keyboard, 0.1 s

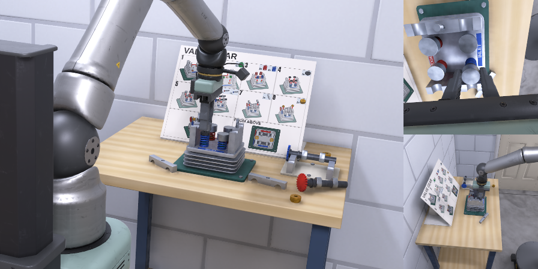R 43 422 1464, 0 100 0, -28 0 -96, 30. Camera 545, 2 29 96, 100 -8 0

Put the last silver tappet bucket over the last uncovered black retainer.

> f3 x29
